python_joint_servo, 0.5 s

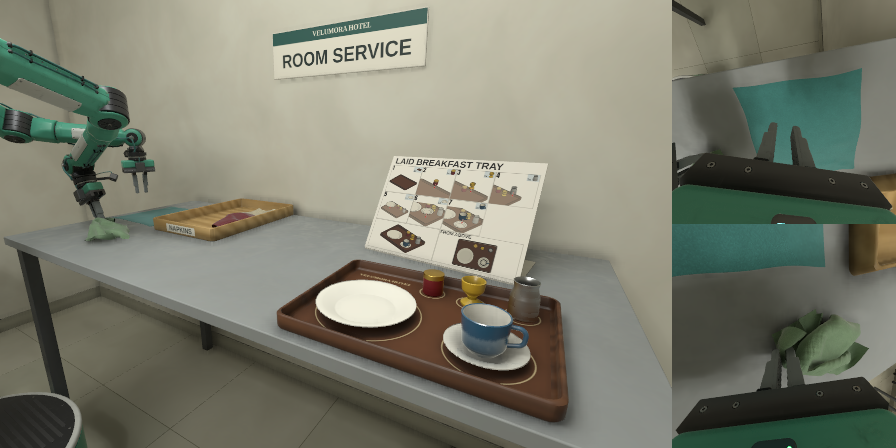R joints 72 -5 -116 74 -104 87 -93, 492 43 36, 0 -41 -91, -1 -91 41, 8. L joints 62 18 -72 64 -117 85 112, 700 125 106, -1 -1 -100, 94 -34 -1, 21. Torso joints 793. Base. Camera -118 -1288 335, 83 49 -25, 51 -86 0
right.servo_j([1.255, -0.087, -2.019, 1.287, -1.814, 1.515, -1.622])
right.gripper.move(0.008)
left.servo_j([1.076, 0.323, -1.251, 1.115, -2.048, 1.492, 1.961])
left.gripper.move(0.021)
torso.move(0.793)
base.move(0.000, 0.000, 0.000)

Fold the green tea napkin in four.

right.servo_j([1.225, -0.143, -2.023, 1.204, -1.816, 1.507, -1.642])
right.gripper.move(0.005)
